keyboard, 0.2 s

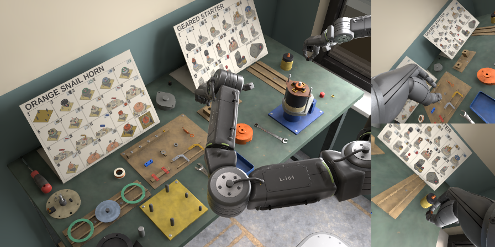R 484 1048 1299, 0 100 1, -68 -1 74, 0, tips 13 32 104, 14 50 105, 5 38 53, -8 34 48, -18 34 43. L 68 891 873, 0 100 0, 44 0 -90, 8, tips 13 -25 105, 13 -54 105, 6 -37 62, -8 -33 56, -18 -33 50. Base. Camera 1164, -1 74 67, 100 1 0

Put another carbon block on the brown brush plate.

R> a12 r20 s35 e1 L> x1
